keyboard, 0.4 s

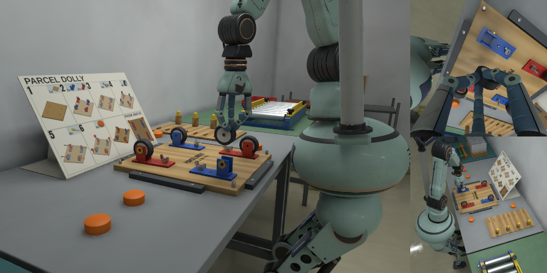R 80 172 820, 1 100 1, -89 0 45, 12, tips 0 -6 145, 15 8 146, -16 9 146. Base. Camera 1114, 1 24 97, 100 -2 0

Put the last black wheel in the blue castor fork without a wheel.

> a2 f5 s60 x12 thumb 0 -1 0
